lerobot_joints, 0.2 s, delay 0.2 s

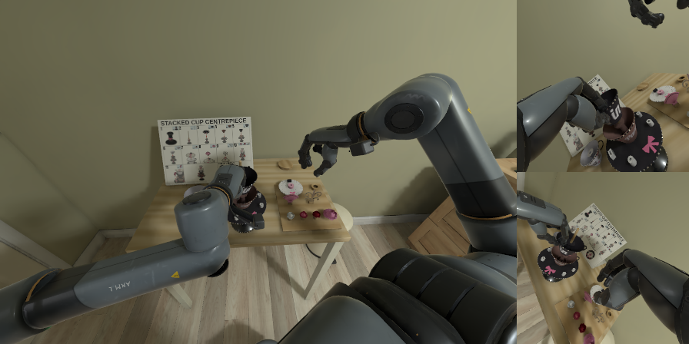R joints -29 62 70 134 -92 91 -167, 336 -358 1041, 13 0 -99, 99 1 13, 19, tips 17 29 123, 25 65 125, 6 65 125, -13 40 66. L joints 70 28 -75 124 9 -72 78, 446 -201 962, 39 -32 -87, -67 55 -50, 0, tips 16 -41 123, 24 -54 124, 6 -55 124, -14 -43 56. Torso joints 538. Base. Head -34 39. Camera 121 -48 1305, 65 -44 -62, -56 -83 0
{"right_j1.pos": -28.6, "right_j2.pos": 61.8, "right_j3.pos": 69.7, "right_j4.pos": 134.4, "right_j5.pos": -91.6, "right_j6.pos": 91.0, "right_j7.pos": -167.4, "right_grip.pos": 20, "right_thumb_x.pos": 16.6, "right_thumb_y.pos": 29.2, "right_thumb_z.pos": 123.3, "right_index_x.pos": 25.1, "right_index_y.pos": 65.0, "right_index_z.pos": 124.7, "right_middle_x.pos": 5.6, "right_middle_y.pos": 64.6, "right_middle_z.pos": 124.6, "right_ring_x.pos": -13.1, "right_ring_y.pos": 40.1, "right_ring_z.pos": 66.4, "left_j1.pos": 69.7, "left_j2.pos": 27.5, "left_j3.pos": -75.5, "left_j4.pos": 124.0, "left_j5.pos": 8.6, "left_j6.pos": -71.9, "left_j7.pos": 78.3, "left_grip.pos": 0, "left_thumb_x.pos": 16.1, "left_thumb_y.pos": -40.9, "left_thumb_z.pos": 122.8, "left_index_x.pos": 24.1, "left_index_y.pos": -54.3, "left_index_z.pos": 124.2, "left_middle_x.pos": 5.6, "left_middle_y.pos": -54.6, "left_middle_z.pos": 123.7, "left_ring_x.pos": -13.5, "left_ring_y.pos": -42.7, "left_ring_z.pos": 56.4, "t1.pos": 538.1, "forward.pos": 0.0, "left.pos": 0.0, "turn_left.pos": 0.0, "pan.pos": -33.9, "tilt.pos": 38.6}

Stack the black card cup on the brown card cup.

{"right_j1.pos": -28.6, "right_j2.pos": 61.8, "right_j3.pos": 69.7, "right_j4.pos": 134.4, "right_j5.pos": -91.7, "right_j6.pos": 91.0, "right_j7.pos": -167.4, "right_grip.pos": 20, "right_thumb_x.pos": 16.7, "right_thumb_y.pos": 29.6, "right_thumb_z.pos": 123.3, "right_index_x.pos": 25.1, "right_index_y.pos": 65.1, "right_index_z.pos": 124.7, "right_middle_x.pos": 5.6, "right_middle_y.pos": 64.0, "right_middle_z.pos": 124.6, "right_ring_x.pos": -13.3, "right_ring_y.pos": 40.1, "right_ring_z.pos": 66.1, "left_j1.pos": 69.4, "left_j2.pos": 27.5, "left_j3.pos": -76.0, "left_j4.pos": 123.4, "left_j5.pos": 8.6, "left_j6.pos": -71.0, "left_j7.pos": 77.7, "left_grip.pos": 0, "left_thumb_x.pos": 23.3, "left_thumb_y.pos": -77.6, "left_thumb_z.pos": 100.9, "left_index_x.pos": 22.2, "left_index_y.pos": -32.7, "left_index_z.pos": 112.6, "left_middle_x.pos": 5.6, "left_middle_y.pos": -36.5, "left_middle_z.pos": 112.8, "left_ring_x.pos": -13.4, "left_ring_y.pos": -42.7, "left_ring_z.pos": 56.3, "t1.pos": 538.1, "forward.pos": 0.0, "left.pos": 0.0, "turn_left.pos": 0.0, "pan.pos": -33.9, "tilt.pos": 38.6}
